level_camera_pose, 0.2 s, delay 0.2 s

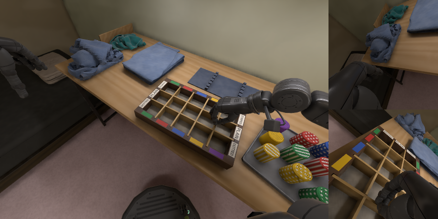R 226 407 258, -1 100 -1, -85 0 53, 0, tips 15 44 122, 23 52 125, 6 54 124, -10 43 58, -22 41 53. L -361 230 279, 0 100 0, 19 0 -98, 96, tips 15 12 123, 21 -106 124, 4 -106 125, -13 -107 122, -28 -104 102. Base. Head -11 43. Camera 467, 3 79 61, 100 -3 0
R556602314499600499415500553000t500500500i500500500m500500500r500500500l500500500 L410558320500600500519500402096t500500500i500500500m500500500r500500500l500500500 B500500500 E500500

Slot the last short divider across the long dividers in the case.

R557600314500600500415500553002t500493502i501506501m500504501r500499503l500499504
